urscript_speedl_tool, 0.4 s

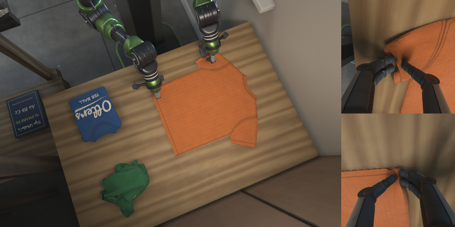R -73 955 297, 0 100 -1, -37 1 93, 7, tips 0 -13 145, 12 11 147, -12 11 147. L 166 955 462, 0 100 0, 46 0 -89, 12, tips 0 15 145, 12 -15 146, -12 -14 147. Base. Camera 973, 0 98 19, 100 0 0

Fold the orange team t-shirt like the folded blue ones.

speedl(in_tool([0.001, -0.009, 0.001, 0.00, 0.00, 0.00]), a=5) # right
rq_move(255) # right
set_thumb([0.000, 0.012, 0.000]) # right
set_index([0.000, -0.016, -0.001]) # right
set_middle([0.000, -0.016, -0.001]) # right
speedl(in_tool([0.002, 0.011, -0.002, 0.00, 0.00, 0.00]), a=5) # left
rq_move(255) # left
set_thumb([0.000, -0.014, -0.001]) # left
set_index([0.000, 0.011, 0.001]) # left
set_middle([0.000, 0.014, 0.000]) # left
set_base([0.000, 0.000, 0.000])
